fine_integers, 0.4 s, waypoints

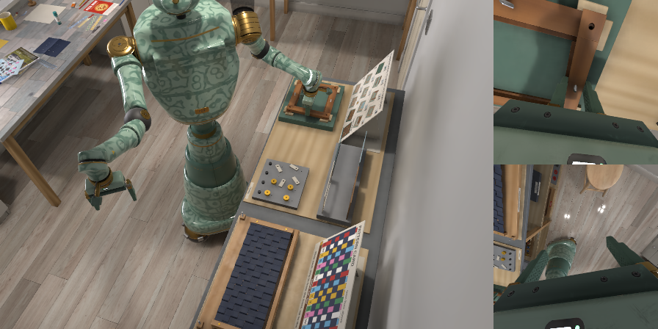R 575 -360 403, 0 1 -100, 0 -100 -1, 110. L 78 511 78, -5 0 -100, 83 -56 -4, 29. Base. Camera 1413 -76 1510, -61 12 -79, 26 96 -6
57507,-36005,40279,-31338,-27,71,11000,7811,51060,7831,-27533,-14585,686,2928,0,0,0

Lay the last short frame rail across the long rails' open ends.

57527,-35989,40268,-31414,-5,-1,11000,7988,50753,7252,-27503,-14573,569,2015,21,1,1
